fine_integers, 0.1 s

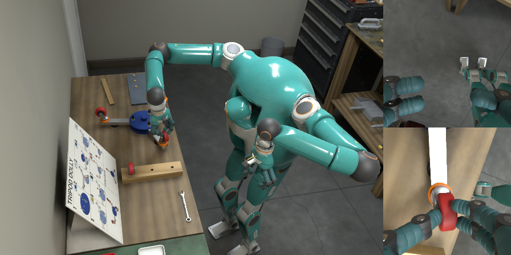R 417 -165 107, -21 -12 -97, -98 -3 22, 11, tips 0 -13 143, 12 13 145, -12 16 146. L 310 306 208, -1 0 -100, 0 -100 0, 46, tips 0 32 129, 12 -31 130, -12 -31 130. Base. Camera 1003 880 1187, -43 -62 -66, -84 54 5
41658,-16494,10683,21026,-20060,-1106,1107,0,-1346,14323,1151,1302,14530,-1152,1641,14618,31002,30595,20782,31390,-42,-116,4598,0,3226,12950,1151,-3084,13031,-1152,-3080,13014,0,0,0

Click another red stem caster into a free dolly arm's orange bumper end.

41660,-16499,10666,21034,-20067,-1111,12,0,-850,14075,1151,899,14430,-1152,990,14417,31027,30608,20852,31390,-43,-107,4579,0,3163,12956,1152,-3107,13034,-1151,-3059,13008,1,-20,-1
